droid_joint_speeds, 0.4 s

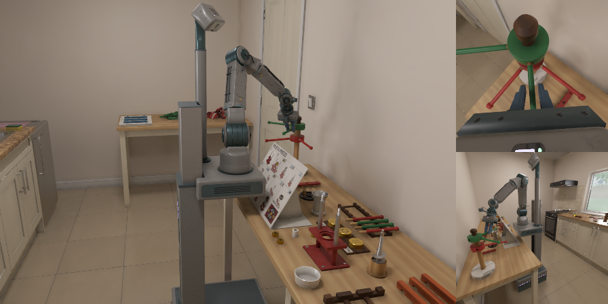R joints -85 29 -54 116 60 29 126, 457 364 287, 33 34 -88, 71 -70 0, 25. Torso joints 609. Base. Camera -287 -1566 760, 19 94 -29, 98 -19 1

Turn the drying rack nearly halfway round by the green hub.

[-0.01, 0.01, -0.01, -0.01, -0.02, 0.02, 0.02, 0.75, 0.000, 0.000, 0.000, 0.000]
